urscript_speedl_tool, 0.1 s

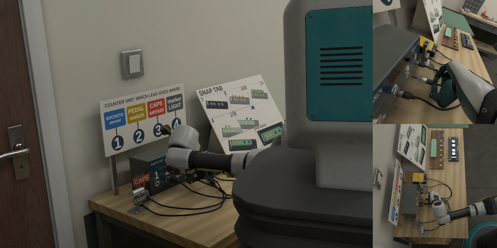R -5 516 1320, -23 94 26, 75 0 66, 0, tips 17 36 106, 20 54 108, 7 45 63, -10 42 56, -22 42 51. Base. Camera 540, -2 24 97, 100 7 0

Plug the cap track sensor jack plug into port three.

speedl(in_tool([0.031, -0.002, 0.012, 0.00, 0.00, 0.00]), a=5)
rq_move(255)
set_thumb([0.000, 0.000, 0.000])
set_index([0.000, 0.000, 0.000])
set_middle([0.000, 0.000, 0.000])
set_ring([0.000, 0.000, 0.000])
set_little([0.000, 0.000, 0.000])
set_base([0.000, 0.000, 0.00])
